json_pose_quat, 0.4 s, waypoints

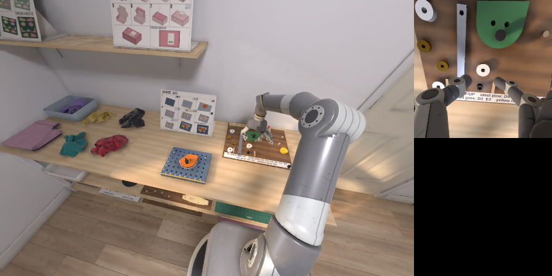R 694 18 90, 0 0 -100, 3 -100 0, 43, tips 0 -34 176, 30 125 157, 0 32 178, -30 124 157. Base. Camera 19 173 758, 67 15 -72, 21 -98 0
{"arm": {"position": [0.694, 0.018, 0.090], "rotation": [0.002, -1.000, -0.013, 0.001], "gripper": 0.043, "thumb": [0.000, -0.034, 0.176], "index": [0.030, 0.125, 0.157], "middle": [0.000, 0.032, 0.178], "ring": [-0.030, 0.124, 0.157]}, "base": [0.000, 0.000, 0.000]}

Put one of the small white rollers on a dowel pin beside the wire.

{"arm": {"position": [0.694, 0.017, 0.032], "rotation": [0.002, -1.000, -0.013, 0.000], "gripper": 0.044, "thumb": [0.000, -0.035, 0.176], "index": [0.030, 0.126, 0.157], "middle": [0.000, 0.033, 0.178], "ring": [-0.030, 0.125, 0.157]}}
